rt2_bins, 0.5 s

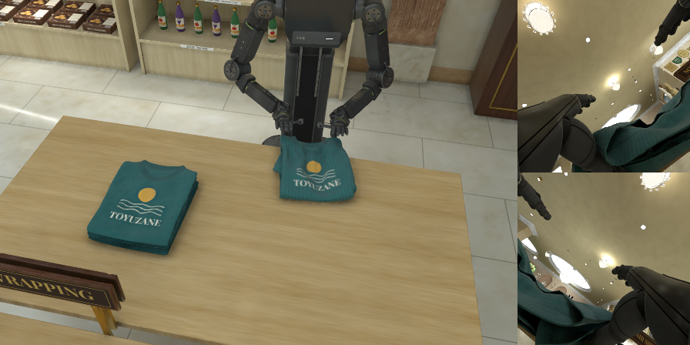R 497 -105 834, 92 4 -40, 40 1 92, 81, tips 13 -3 104, 21 113 89, 3 120 94, -13 114 89, -30 101 75. L 509 71 831, 92 -14 -37, -36 6 -93, 81, tips 12 3 105, 21 -113 90, 3 -120 94, -13 -115 89, -30 -100 76. Base. Camera 1880 -177 2055, -70 -2 -71, -4 100 1

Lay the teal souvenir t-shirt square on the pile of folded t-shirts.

0 129 128 129 128 131 128 0 128 128 128 126 113 136 128 111 134 129 113 135 131 120 134 129 128 128 129 131 128 0 128 129 128 127 141 136 128 144 134 130 143 135 131 136 134 128 128 128
